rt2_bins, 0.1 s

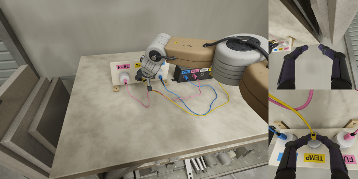R 647 -180 81, 64 -7 -77, 11 99 0, 8, tips 0 -11 144, 0 13 145. L 455 362 209, 71 -27 -65, 35 94 -1, 29, tips 0 23 146, 0 -22 147. Base. Head -11 40. Camera 98 -15 489, 75 -15 -65, -20 -98 0

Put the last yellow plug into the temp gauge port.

0 129 128 128 128 128 128 255 128 128 128 128 128 128 128 128 128 128 128 128 196 128 128 128 128 128 128 128 128 128 128 128
